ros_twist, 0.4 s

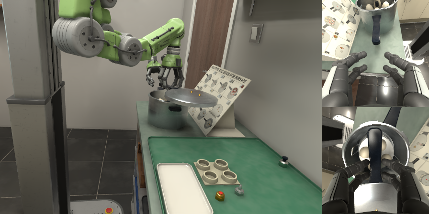R 409 82 177, 2 -5 -100, 93 37 0, 26, tips 18 -21 145, 18 22 146, -18 23 146, -18 -23 146. L 405 386 125, 12 -73 -67, -99 -3 -15, 40, tips 18 28 147, 18 -28 146, -18 -28 146, -18 28 146. Base. Camera 163 -843 409, 21 92 -33, 98 -19 10

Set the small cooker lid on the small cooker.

right_twist: {linear: {x: -0.058, y: 0.109, z: -0.023}, angular: {x: -0.02, y: 0.00, z: 0.33}}
right_gripper: {position: 0.011}
right_thumb: {thumb_x: 0.000, thumb_y: 0.000, thumb_z: 0.000}
right_index: {index_x: 0.000, index_y: 0.000, index_z: 0.000}
right_middle: {middle_x: 0.000, middle_y: 0.000, middle_z: 0.000}
right_ring: {ring_x: 0.000, ring_y: 0.000, ring_z: 0.000}
left_twist: {linear: {x: 0.000, y: 0.000, z: 0.000}, angular: {x: 0.00, y: 0.00, z: 0.00}}
left_gripper: {position: 0.040}
left_thumb: {thumb_x: 0.000, thumb_y: 0.000, thumb_z: 0.000}
left_index: {index_x: 0.000, index_y: 0.000, index_z: 0.000}
left_middle: {middle_x: 0.000, middle_y: 0.000, middle_z: 0.000}
left_ring: {ring_x: 0.000, ring_y: 0.000, ring_z: 0.000}
cmd_vel: {linear: {x: 0.000, y: 0.000}, angular: {z: 0.000}}
